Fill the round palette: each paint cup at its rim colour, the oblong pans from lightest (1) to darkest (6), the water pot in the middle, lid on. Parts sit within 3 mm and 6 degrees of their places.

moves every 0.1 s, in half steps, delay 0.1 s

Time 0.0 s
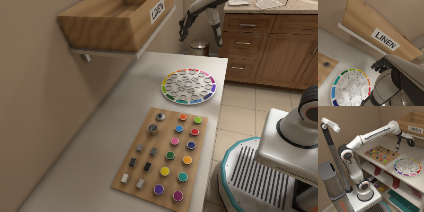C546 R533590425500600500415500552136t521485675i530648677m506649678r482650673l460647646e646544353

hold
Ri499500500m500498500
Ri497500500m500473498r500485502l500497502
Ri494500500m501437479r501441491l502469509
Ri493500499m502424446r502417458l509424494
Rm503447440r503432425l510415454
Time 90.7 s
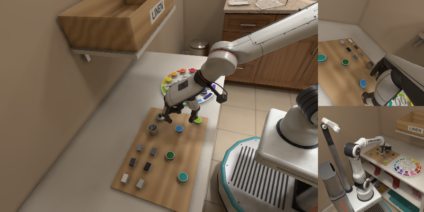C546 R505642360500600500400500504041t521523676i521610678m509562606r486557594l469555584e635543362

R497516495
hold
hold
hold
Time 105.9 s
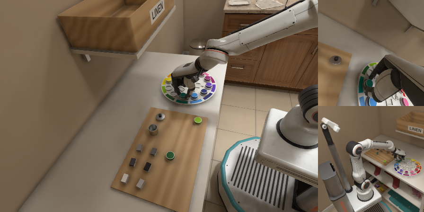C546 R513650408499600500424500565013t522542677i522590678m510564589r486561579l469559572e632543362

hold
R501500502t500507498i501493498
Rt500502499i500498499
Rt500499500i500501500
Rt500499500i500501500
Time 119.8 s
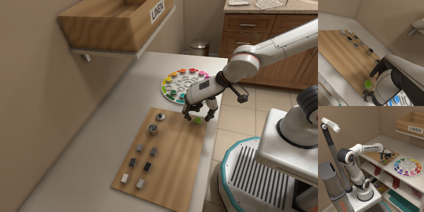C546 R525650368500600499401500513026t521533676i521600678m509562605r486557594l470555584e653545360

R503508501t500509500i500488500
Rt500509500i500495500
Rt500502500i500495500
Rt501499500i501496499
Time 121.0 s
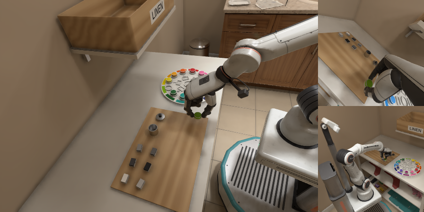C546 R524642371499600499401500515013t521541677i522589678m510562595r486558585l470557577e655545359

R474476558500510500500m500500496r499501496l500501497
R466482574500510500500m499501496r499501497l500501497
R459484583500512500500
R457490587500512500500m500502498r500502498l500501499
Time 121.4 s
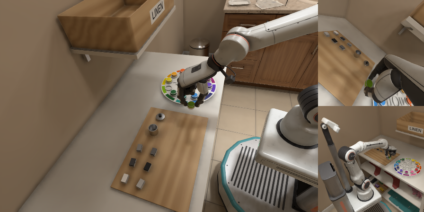C546 R517638386500600498403500523013t521541677i522589678m509563590r486559581l469559573e646544359

R458494589503512501500
R459500588503512501500
R459500591503514501500
R458502589503514501500
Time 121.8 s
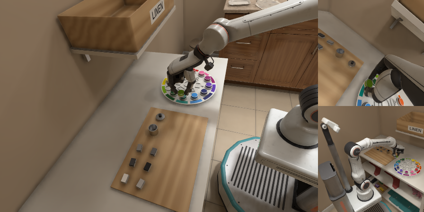C546 R507637405500600498405501532014t521541677i522589678m510564589r486560580l469559572e632543363

R458504586504512503500
R462506580502512504500
R466508571501512502500
R475512553503510501500
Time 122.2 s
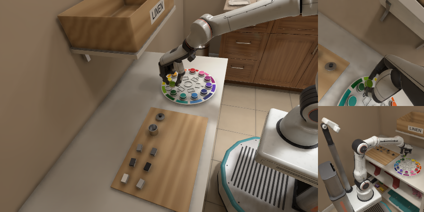C546 R499639422500600498408501540014t521541677i522589678m510564589r486560580l469559572e619544369

R481518539504508503500
R488522524
R494524514503502501500
R499516507
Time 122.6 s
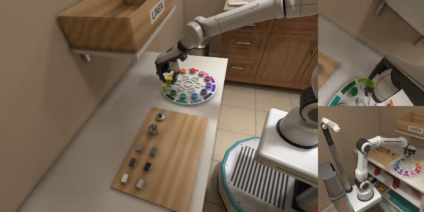C546 R495644428500600499410500543014t521541677i522589678m510564589r486560580l469559572e614546373

hold
R502498499
hold
hold
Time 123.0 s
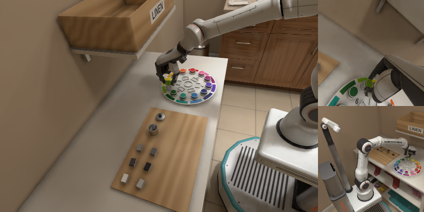C546 R495645428500600499410500543014t521541677i522589678m510564589r486560580l469559572e614546373

hold
R502496499
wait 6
R502506499
R500516500
R500520500
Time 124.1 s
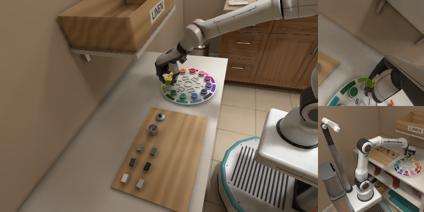C546 R495646428500600499410500543014t521541677i522589678m510564589r486560580l469559572e613546373

R502516499
R502512499
R502512499
Rt502510498i501491498r499501499
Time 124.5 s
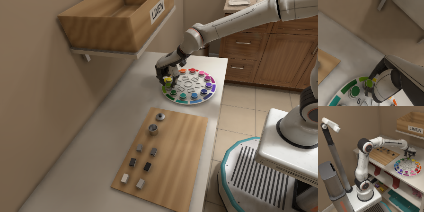C546 R495649428500600499410500543014t521541677i522589678m510564589r486560580l469559572e612547374

hold
hold
hold
R503500501t501507498i501493498
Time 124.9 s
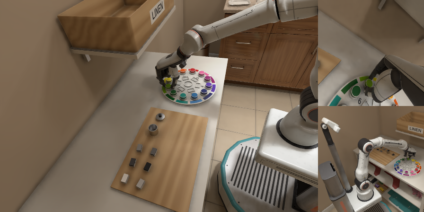C546 R495650428500600499410500543014t522541677i521590678m510564589r485561579l469559572e612547374

Rt500502499i500497499
Rt500499500i500501500
R502496499t500499500
R502490499t500498500i500502500
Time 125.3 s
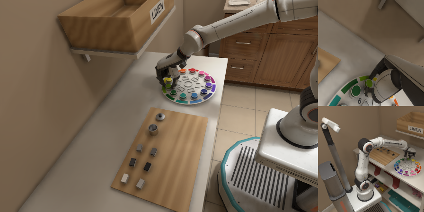C546 R495650428500600499410500543016t522540677i521591678m510564589r485561579l469559572e612547374

R502482499t500498500i500502500
R502470499t500495500i500507500m500499502r500499502l500499502
R501462497t500491500i500510500m500501505r501496504l500500504
R498466487t500493500m499498509r500498508l501497507
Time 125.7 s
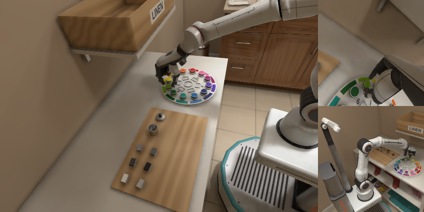C546 R495645428499600499410500543025t521534677i521598678m510564592r486559582l468559574e613546373

R494474474m499500508r500499505l501499504
R486480455500498500500m499500508r500500503l501498506
R480482438m500498506r500500503l501498504
R473484420500496500500m500499505l501498504
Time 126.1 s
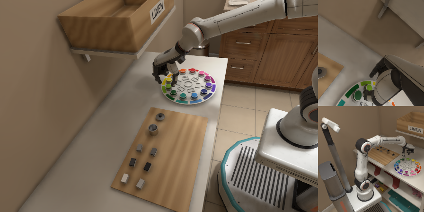C546 R492640419499600499410500543031t521530677i522603678m509562602r486557588l469556582e615545370

R469486408r500500503l501500502
R466488403498496501500r500500503l501500502
R467492404498496501500m500500501r500500503
R467494404m500500501r500500503
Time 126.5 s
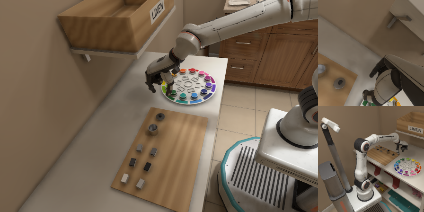C546 R484638398499600500408500540030t521530677i522603678m509562605r486557592l470555585e614545367

R467494405498496501500
R466494403
R467496405498496501500
R467496405498496501500
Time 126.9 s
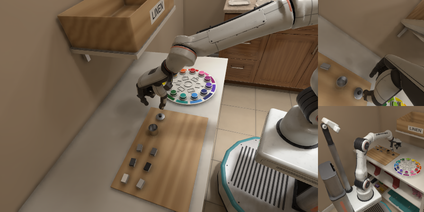C546 R477637377499600500408500538030t521530677i522603678m509561605r486557594l470555585e609546363

R470498405498496501500
R468498406498496501500
R468500406500496500500
R467500405498496501500
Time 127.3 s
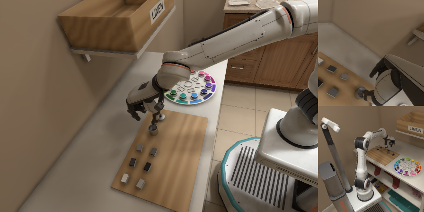C546 R469637357500600500407500536030t521530677i522603678m509561605r486557594l470555585e602549359

R467502404498496501500
R468502406498496501500
R469504404498496501500
R469502404498496501500
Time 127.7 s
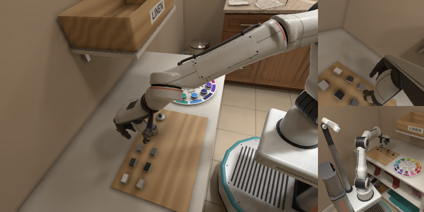C546 R462638335500600500406500533030t521530677i522603678m509561605r486557594l470555585e594553352

R468504406499496503500
R471506416499496503500
R475508425498496501500
R482510442
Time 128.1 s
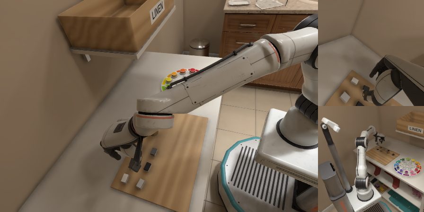C546 R455640317500600500405500531030t521530677i522603678m509561605r486557594l470555585e585560345

R486516455
R491524473499498503500
R496528484
R499516494
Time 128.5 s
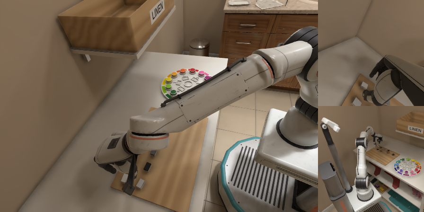C546 R452645310500600500404500530030t521530677i522603678m509561605r486557594l470555585e581563341

R501504497
hold
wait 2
R504498503
hold
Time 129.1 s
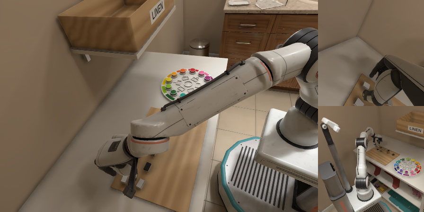C546 R452646309499600499404499530030t521530677i522603678m509561605r486557594l470555585e581563341

hold
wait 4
R503514501500498500500t500506500i500493500
R503528501t500511500i500488500
R501528502499498498500t500511500i500486500
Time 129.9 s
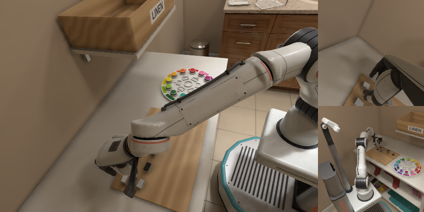C546 R452648309499600499404500529025t522534677i522599679m509561605r486557594l470555585e581564341

R501514502t500511500i501486500
R503504501t500510500i501493499
Rt500499500i500497499
Rt500502499i500494498m500500498r500500498l500501499
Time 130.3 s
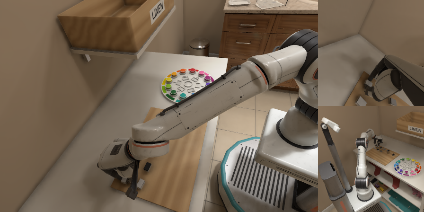C546 R452652309500600499404501528005t522547677i523585678m509562605r486557594l470555585e580564341

Rt500506498i501490498m500499495r500500496l501500496
Rt501509497i502489497r500500496l501500496
R501490502m500500495r500500496l501501496
R501482502t501509498m500500495r500500496l501501496
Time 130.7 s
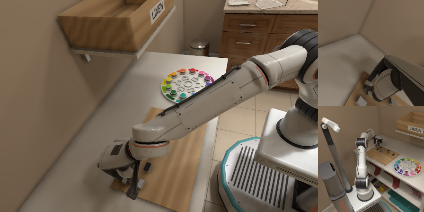C546 R452652309500600499404500528004t521545676i523581678m509561601r486557590l470555581e580564341

R503470501t501510498i501492498r500501496
R504462503m500500496r500501496l500501497
R508458512m500500496r500501496l500501497
R514466527
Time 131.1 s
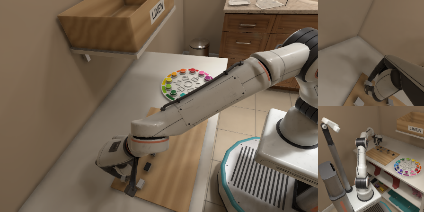C546 R452645310500600499404500528004t521546676i523581678m509562595r486558585l470557577e582562342

R522470547497502499500t501509498i501491497m500500496r499501496l500501497
R528474564496502497500
R536480580496502497500m500501497r499502498l500501498
R542484591496502497500
